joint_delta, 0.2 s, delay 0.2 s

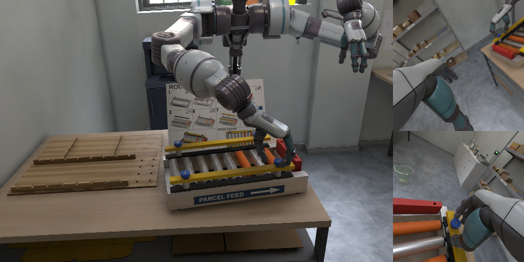R joints 103 22 -96 55 117 -48 -41, 918 -20 991, 0 6 -100, 46 89 5, 41, tips 21 30 153, 36 93 155, 9 89 156. L joints 37 69 5 136 66 -94 40, 524 380 1179, 0 0 -100, -100 0 0, 119, tips 21 14 152, 30 -130 154, 6 -130 154. Torso joints 511. Base. Camera 1812 -275 1512, -91 2 -42, 4 100 -5

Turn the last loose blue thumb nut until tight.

R500458495456499501506493t500500500i498491499m500496498 L496500505501501500500500t500500500i500500500 B500499499
